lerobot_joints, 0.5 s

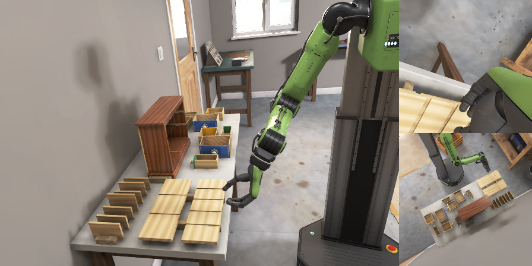R joints 2 28 92 -71 -85, 464 -462 104, 25 -88 -39, 32 46 -83, 24, tips 15 27 124, 21 66 125, 4 66 125, -12 67 122. Torso joints 818. Base. Camera 1131 -227 663, -82 -39 -42, -38 92 -11
{"j1.pos": 2.1, "j2.pos": 27.6, "j3.pos": 92.0, "j4.pos": -70.6, "j5.pos": -84.6, "grip.pos": 25, "thumb_x.pos": 15.0, "thumb_y.pos": 27.3, "thumb_z.pos": 124.4, "index_x.pos": 20.9, "index_y.pos": 66.5, "index_z.pos": 125.5, "middle_x.pos": 4.1, "middle_y.pos": 66.3, "middle_z.pos": 125.4, "ring_x.pos": -12.4, "ring_y.pos": 66.5, "ring_z.pos": 121.7, "t1.pos": 817.5, "forward.pos": 0.0, "left.pos": 0.0, "turn_left.pos": 0.0}

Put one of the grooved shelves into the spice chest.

{"j1.pos": 6.1, "j2.pos": 22.7, "j3.pos": 87.5, "j4.pos": -84.0, "j5.pos": -100.7, "grip.pos": 25, "thumb_x.pos": 15.0, "thumb_y.pos": 27.4, "thumb_z.pos": 124.4, "index_x.pos": 20.9, "index_y.pos": 66.8, "index_z.pos": 125.5, "middle_x.pos": 4.1, "middle_y.pos": 66.2, "middle_z.pos": 125.5, "ring_x.pos": -12.5, "ring_y.pos": 66.5, "ring_z.pos": 121.7, "t1.pos": 817.5, "forward.pos": 0.1, "left.pos": 0.0, "turn_left.pos": 0.0}
